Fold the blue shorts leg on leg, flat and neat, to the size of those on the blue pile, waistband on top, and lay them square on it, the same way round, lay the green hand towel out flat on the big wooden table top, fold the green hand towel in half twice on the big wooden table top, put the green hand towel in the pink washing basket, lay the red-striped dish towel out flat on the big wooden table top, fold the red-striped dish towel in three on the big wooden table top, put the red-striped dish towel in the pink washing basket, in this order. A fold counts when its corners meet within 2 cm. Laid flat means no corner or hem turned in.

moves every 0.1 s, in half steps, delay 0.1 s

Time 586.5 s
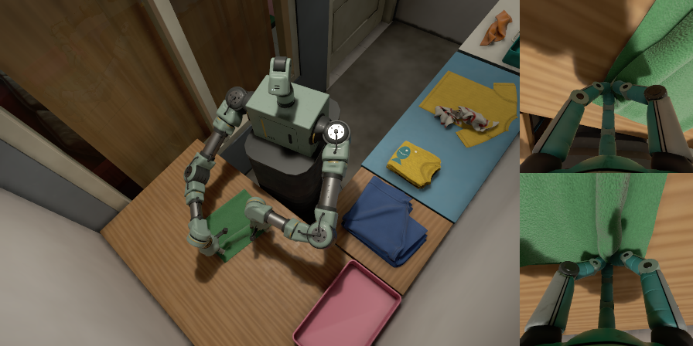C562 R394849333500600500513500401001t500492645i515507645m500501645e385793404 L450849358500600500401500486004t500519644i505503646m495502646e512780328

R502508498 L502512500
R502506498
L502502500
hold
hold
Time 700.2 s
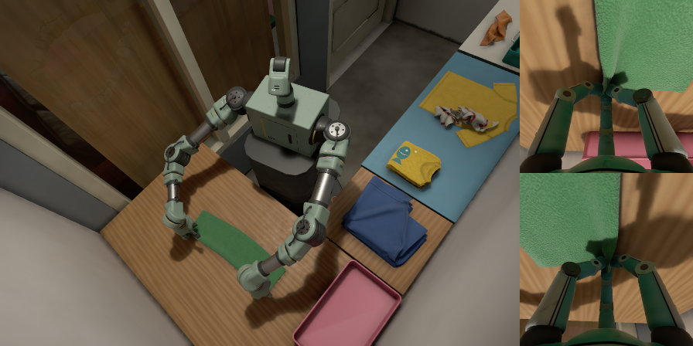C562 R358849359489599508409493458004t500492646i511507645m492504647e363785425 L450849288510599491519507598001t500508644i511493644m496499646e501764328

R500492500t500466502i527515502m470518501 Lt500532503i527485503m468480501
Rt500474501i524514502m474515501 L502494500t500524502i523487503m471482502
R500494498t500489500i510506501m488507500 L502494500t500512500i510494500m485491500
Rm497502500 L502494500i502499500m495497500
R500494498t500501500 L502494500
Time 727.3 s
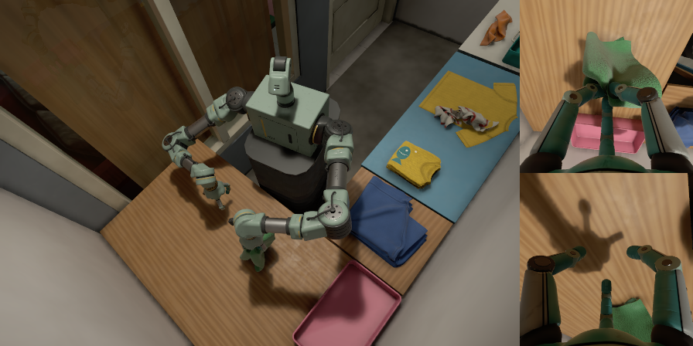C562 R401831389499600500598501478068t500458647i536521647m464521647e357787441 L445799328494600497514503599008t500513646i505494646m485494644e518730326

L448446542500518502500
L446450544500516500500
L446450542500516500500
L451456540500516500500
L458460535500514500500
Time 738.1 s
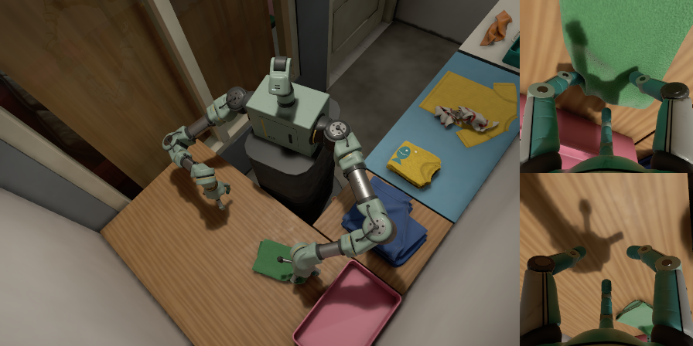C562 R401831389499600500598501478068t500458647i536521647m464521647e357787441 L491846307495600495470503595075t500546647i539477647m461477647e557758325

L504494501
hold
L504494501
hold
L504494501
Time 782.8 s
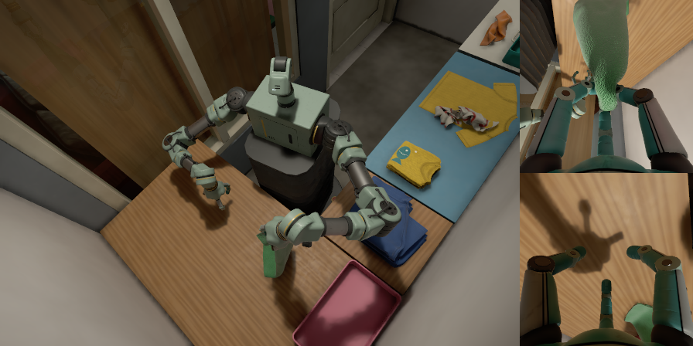C562 R401831389499600500598501478068t500458647i536521647m464521647e357787441 L465751322456588518509524403005t500510647i512492645m495494647e551732327

L437424526504500513500
L435428527504500513500
L433436527506500513500
L433444527506500513500
L433452527506500511500
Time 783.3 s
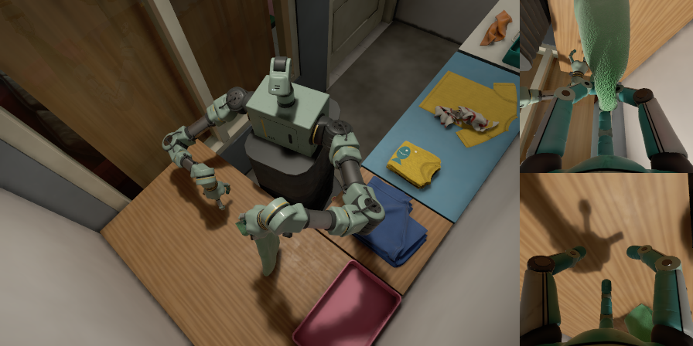C562 R401831389499600500598501478068t500458647i536521647m464521647e357787441 L450736327448583521506529404005t500510647i512492645m495494647e538726327

L430462529504498511500
L428472530504498511500
L426482530502500511500
L426486532503500509500
L424488532
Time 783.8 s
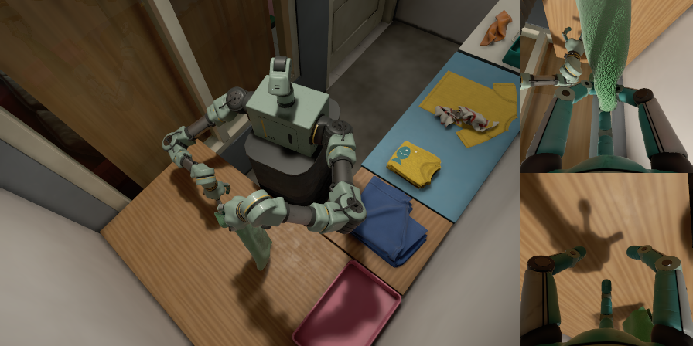C562 R401831389499600500598501478068t500458647i536521647m464521647e357787441 L435731333443578523504531405005t500510647i512492645m495494647e528724327

L421490533501500504500
L419490535501500504500
L419492537501500504500
L417492537501498504500
L417494537501498506500
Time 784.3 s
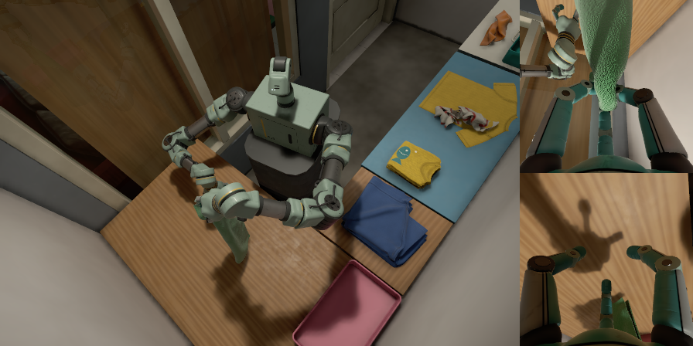C562 R400831389499600500598501478068t500458647i536521647m464521647e357787441 L417729340440576525503533406005t500510647i512492645m495494647e513722330

L421494535
L430496533501500504500
L445496525
L460498520
L480498511
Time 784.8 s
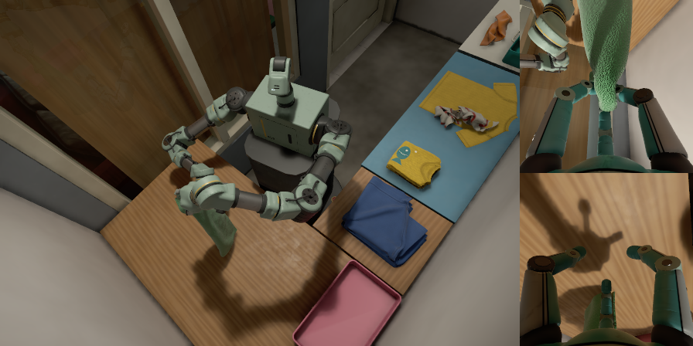C562 R400832389499600500598501478068t500458647i536521647m464521647e357787441 L400728347439575525503534406005t500510647i512492645m496494647e496721336

L495498505500500502500
L504496501
hold
hold
hold
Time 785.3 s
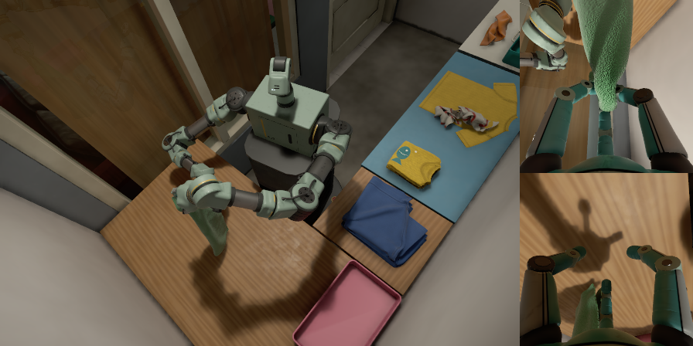C562 R400831389499600500598501478068t500458647i536521647m464521647e357787441 L399728347438574525502534406005t500510647i512492645m496494647e495721337

hold
L504498503
L510504502
L514512500
L521522495
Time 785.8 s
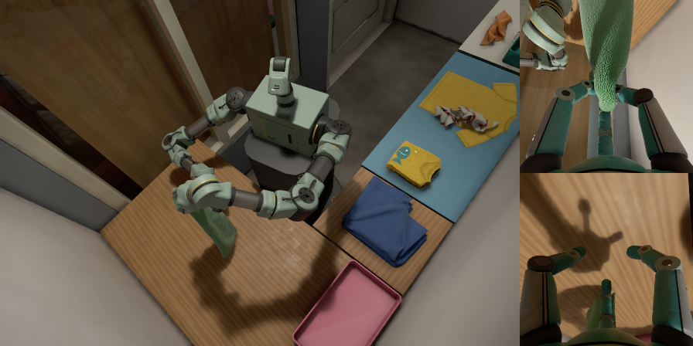C562 R400831389499600500598501478068t500458647i536521647m464521647e357787441 L399729347438574525502534406005t500510647i512492645m496494647e496722336

L526528492
L534530490498500498500
L538528488
L545524487
L549520484500500498500
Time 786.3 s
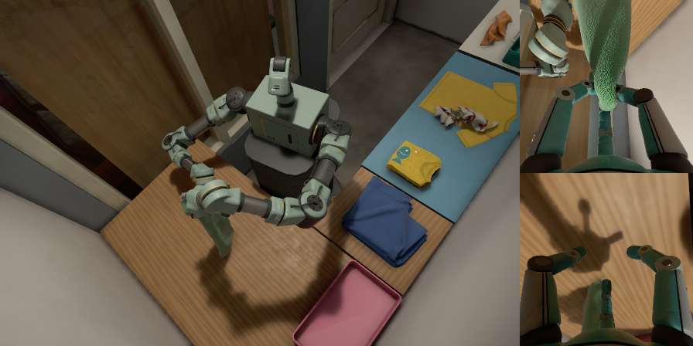C562 R400831389499600500598501478068t500458647i536521647m464521647e357787441 L406736345439575524503533406005t500510647i512492645m496494647e503726331

L554516483
L556512481501500496500
L556510481
L554510481498500498500
L554510481498500498500
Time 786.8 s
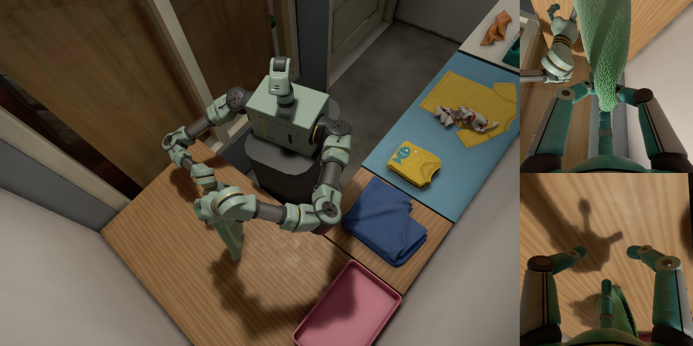C562 R400831389499600500598501478068t500458647i536521647m464521647e357787441 L417740340440576524503533406005t500510647i512492645m496494647e513730327

L554508483498500498500
L554508481499500496500
L554508483499500496500
L554508481
L554508483498500498500
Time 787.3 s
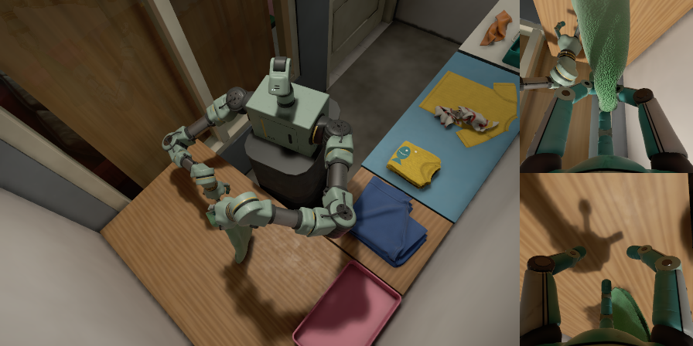C562 R401831389499600500598501478068t500458647i536521647m464521647e357787441 L428742336442578523504532405005t500510647i512492645m496494647e523731325

L554510483499500496500
L552512482
L552514482499500496500
L549516484499500496500
L545516485
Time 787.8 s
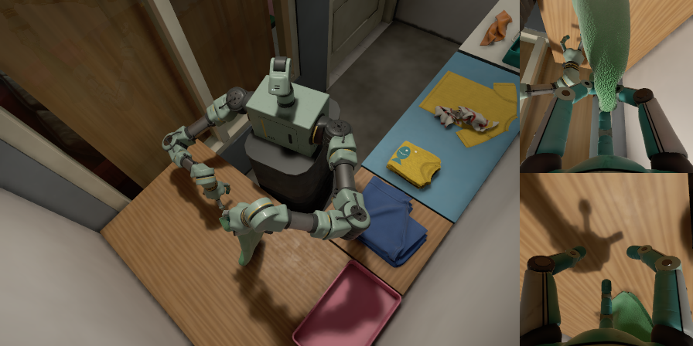C562 R401831389499600500598501478068t500458647i536521647m464521647e357787441 L439745331444580523505531405005t500510647i512492645m496494647e533733324

L539516486499500496500
L530514491
L523510494498500498500
hold
hold
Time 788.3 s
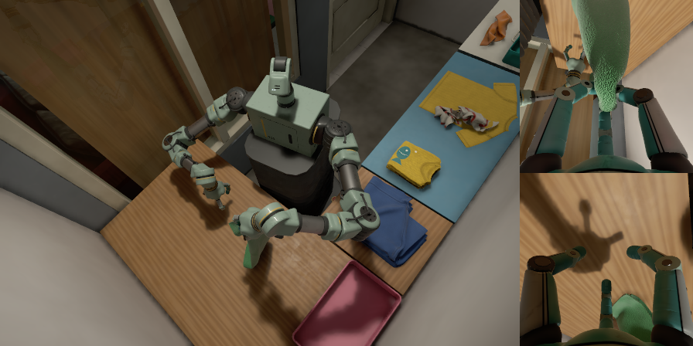C562 R401831389499600500598501478068t500458647i536521647m464521647e357787441 L446749329445581522506530405005t500510647i513492645m496494647e539735324

L502498502
L502498502
hold
hold
hold
hold
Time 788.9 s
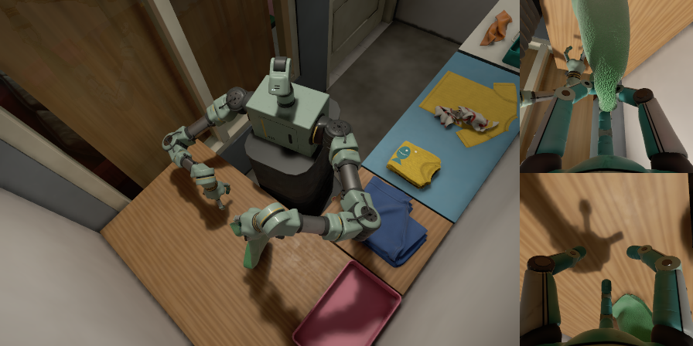C562 R401831389499600500598501478068t500458647i536521647m464521647e357787441 L446749329445581522506530405005t500510647i512492645m496494647e539735324

hold
hold
hold
hold
hold
hold
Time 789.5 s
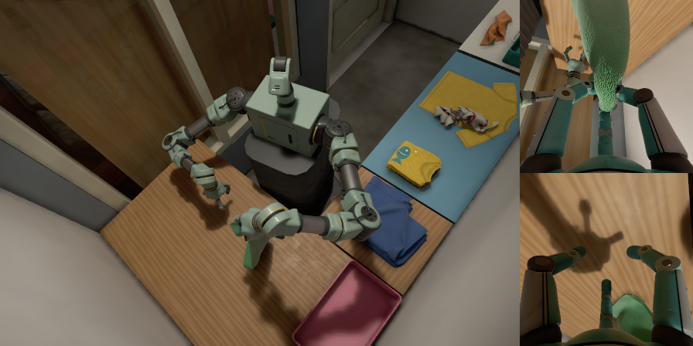C562 R401831389499600500598501478068t500458647i536521647m464521647e357787441 L446749329445581522506530405005t500510647i512492645m496494647e539735324

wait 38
R507498493
R513498486502500500500
R523498471504500501500e518506456
R531500463
R538504454506500501500
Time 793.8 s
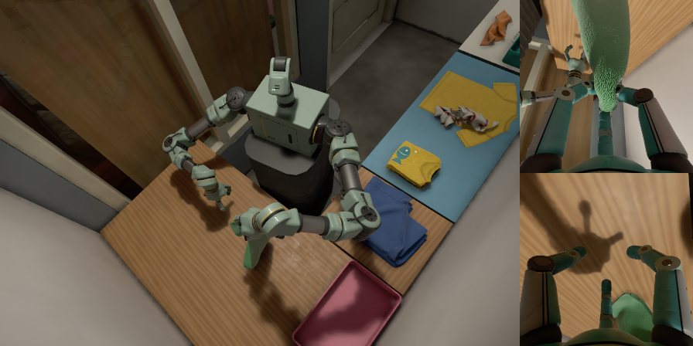C562 R403831386499600502598501478068t500458647i536521647m464521647e359788435 L446749329445581522506530405005t500510647i512492645m496494647e539735324

R541506448506500501500
R542508446508500503500
R543512448508500503500
R543514450508500503500e546510435
R542516454506500501500 Le492506499
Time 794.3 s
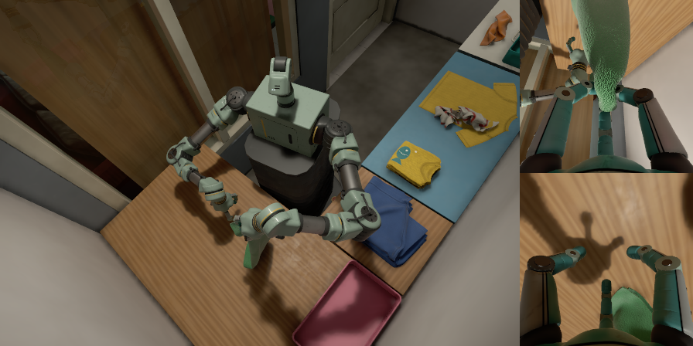C562 R412834375498600507598504478068t500458647i536521647m464521647e367787420 L446749329445581522506530405005t500510647i512492645m496494647e539735324

R540516456506500501500
R540518458506500501500
R539520460506500503500
R539524464
R538530466502500500500
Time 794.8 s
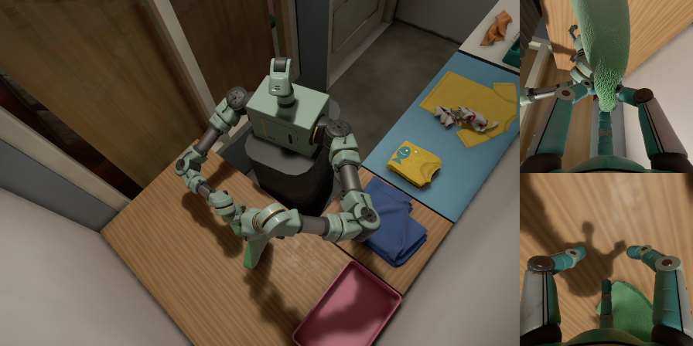C562 R420839365496599513597506478068t500458647i536521647m464521647e377790409 L446749329445581522506530405005t500510647i512492645m496494647e539736324

R536536469e551540476
R533540473e549544484
R528538478e544542489
R521532485e536532492
R514522490e527526494
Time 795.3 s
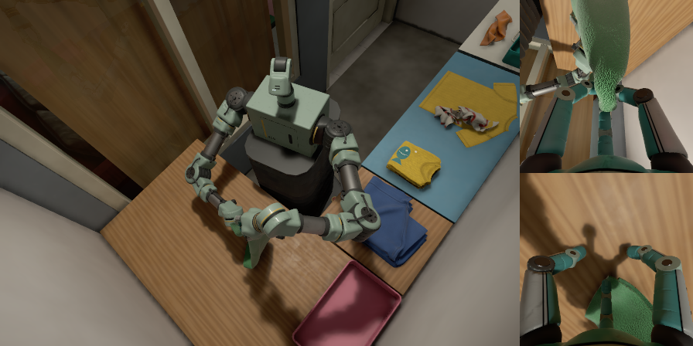C562 R428847358496599514597506478068t500458647i536521647m464521647e387797405 L446749329445581522506530405005t500510647i512492645m496494647e539736324

R507512495
hold
hold
hold
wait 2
R499498504
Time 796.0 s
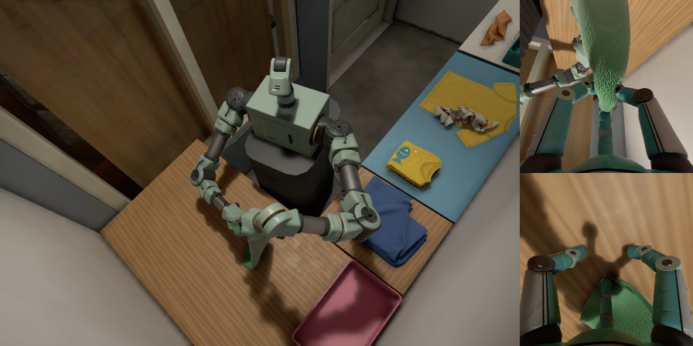C562 R429849357496599513597506478068t500458647i536521647m464521647e389799404 L446749329445581522506530405005t500510647i512492645m496494647e539736324

hold
R497498504
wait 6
R500500502
hold
R501502504
hold
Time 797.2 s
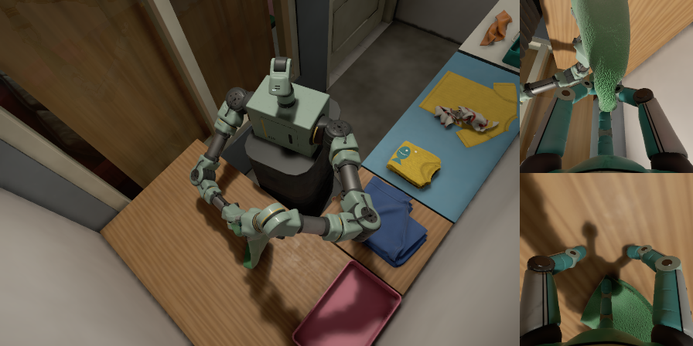C562 R429850357496599513597506478068t500458647i536521647m464521647e388800405 L446749329445581522506530405005t500510647i512492645m496494647e539736324

R501500504
hold
hold
hold
hold
Rm501499500
hold
hold
Rm501500499
hold
hold
hold
Rm499500501
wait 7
Rm500501500
hold
hold
Rm499500500
hold
hold
hold
hold
hold
Rm499501499
hold
hold
hold
Rm500500501
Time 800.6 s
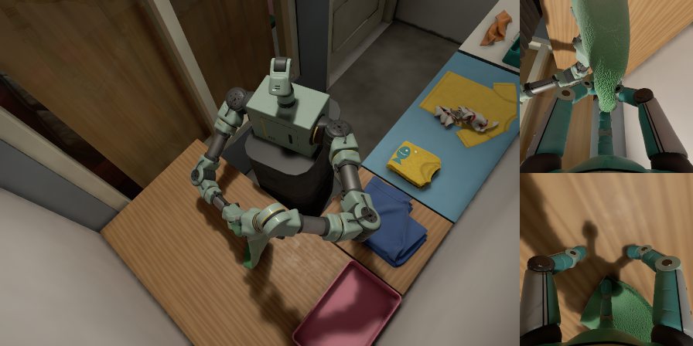C562 R429850357496599513597506478067t500458647i536521647m464521647e389800405 L446749329445581522506530405005t500510647i512492645m496494647e539736324

hold
hold
Rm501499500
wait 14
Rm500500501
hold
hold
hold
hold
hold
Rm500500499
hold
hold
hold
hold
hold
R500498502
R500500502
R502500502
R504500503
R506500503
R506502503
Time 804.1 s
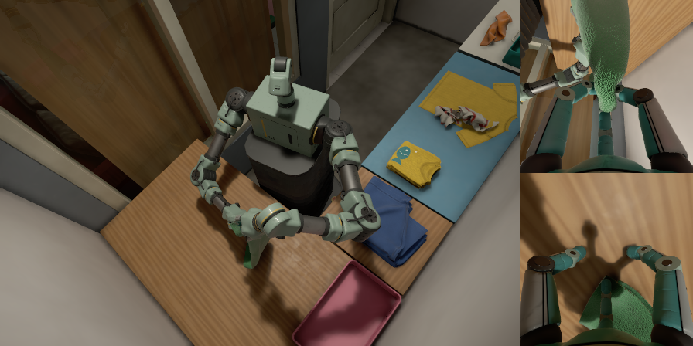C562 R429851357497599513597506478067t500458647i536521647m464520646e389800405 L446749329445581522506530405005t500510647i512492645m496494647e539736324

R506500503m500501501
R506500503
R508498503m499502501
R508500503
R508500503m498503501
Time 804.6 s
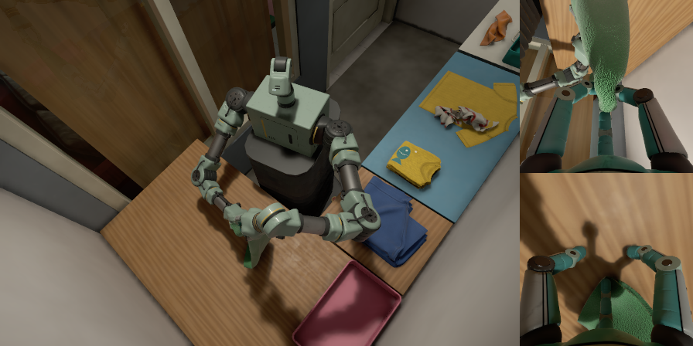C562 R431851357497599513597506478066t500458647i536521647m465519646e389800405 L446749329445581522506530405005t500510647i512492645m496494647e539736324

R508500501
hold
R506500501m498504501
R506500503
hold
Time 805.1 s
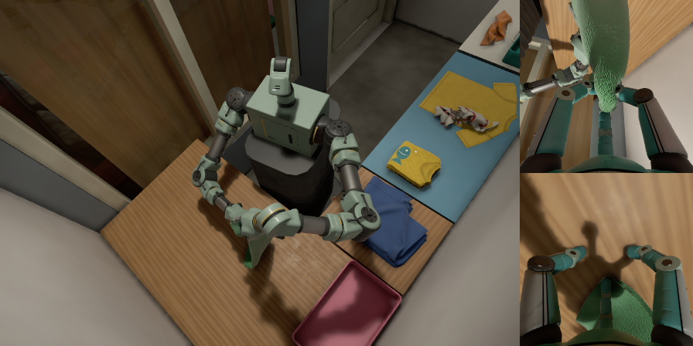C562 R432851357497599513597506478066t500458647i536521647m465519646e390800404 L446749329445581522506530405005t500510647i512492645m496494647e539736324

Rm497505501
hold
hold
hold
Rm497504501
hold
hold
Rm496504501
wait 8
Rm496503502
hold
R500498502
R500496502m495503501
R500494502
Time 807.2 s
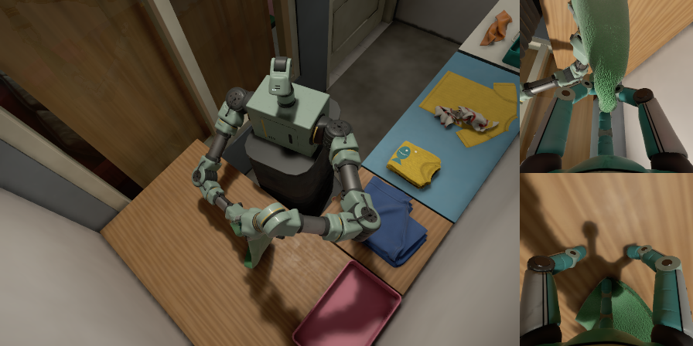C562 R432850357497599513597506478067t500458647i536521647m464521647e390800404 L446749329445581522506530405005t500510647i512492645m495494647e539736324

R500490502
R500488502m497502500
R500488502
Rm502499499
R498494502m503498499
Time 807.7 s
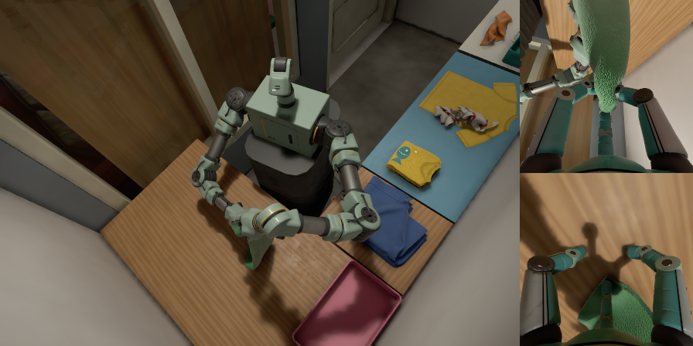C562 R432849357497599513597506478070t500458647i536521647m461523647e390799403 L446749329445581522506530405005t500510647i512492645m495494647e539736324

R494496501m503497499
R490496500m502498500
R486496500
R484496499
R482498499
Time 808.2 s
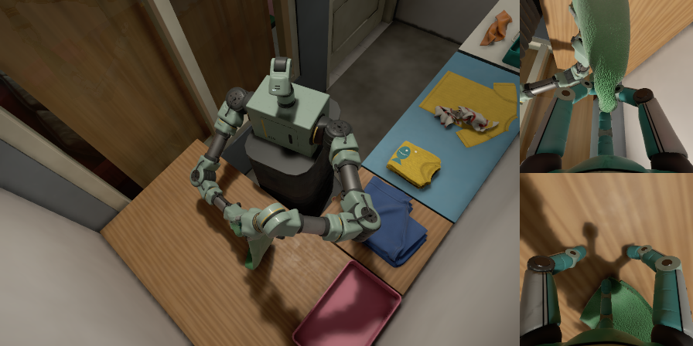C562 R430849356497599513597506479068t500458647i536521647m464521647e389798403 L446749329445581522506530405005t500510647i512492644m495494647e539736324

R484498499
R486498500
R488498500
R489498502
R493498503
